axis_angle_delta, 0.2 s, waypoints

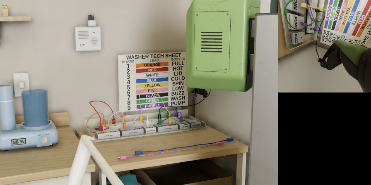R 342 -746 184, -40 -80 -44, 91 -39 -11, 2, tips 16 34 124, 16 59 125, 6 44 67, -10 42 60. Base. Camera -245 1025 542, 46 -87 -19, -88 -47 -1

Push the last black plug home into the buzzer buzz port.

position: -0.1 0.0 0.0; rotation: -0.98 0.07 -0.21 0.1; gripper: 0.0; thumb: 0.0 0.4 -0.1; index: 0.1 -0.4 -0.1; middle: 0.0 0.0 -0.1; ring: 0.0 0.0 0.0
